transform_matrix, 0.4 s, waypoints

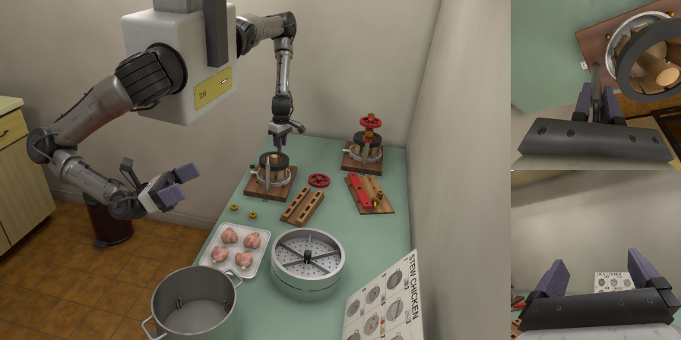R 199 -324 1256, 82 28 49, 28 -96 9, 94. L 127 433 965, 0 0 -100, -32 -95 0, 18. Base. Camera 663 -909 1757, -37 76 -54, 90 44 0
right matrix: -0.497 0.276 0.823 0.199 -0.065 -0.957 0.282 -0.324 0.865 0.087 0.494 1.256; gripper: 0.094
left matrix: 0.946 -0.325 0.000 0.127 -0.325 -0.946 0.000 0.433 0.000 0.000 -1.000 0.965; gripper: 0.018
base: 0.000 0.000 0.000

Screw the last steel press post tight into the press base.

left matrix: 0.920 -0.393 0.000 0.127 -0.393 -0.920 0.000 0.433 0.000 0.000 -1.000 0.965; gripper: 0.000
